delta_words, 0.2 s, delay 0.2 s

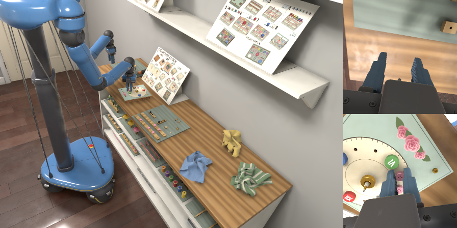R -217 1015 1563, 0 100 0, -100 0 6, 15. L -409 958 1890, 4 100 6, 55 3 -83, 44. Base. Camera 1862, 6 61 79, 100 -10 0

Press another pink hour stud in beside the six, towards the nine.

R up 3 tipaway 0 close 15 L up 1 tipaway 0 B500500500
